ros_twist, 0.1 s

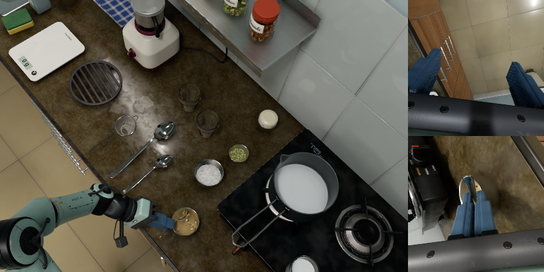R 224 -314 58, -10 -80 -59, -16 60 -79, 6. L 244 192 359, 0 0 -100, -36 93 0, 94. Camera -56 -373 1250, 43 -2 -90, 6 -100 5

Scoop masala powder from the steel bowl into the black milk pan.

right_twist: {linear: {x: 0.004, y: 0.008, z: 0.007}, angular: {x: 0.43, y: -0.33, z: -0.29}}
right_gripper: {position: 0.000}
left_twist: {linear: {x: 0.000, y: 0.000, z: 0.000}, angular: {x: 0.00, y: 0.00, z: 0.00}}
left_gripper: {position: 0.094}
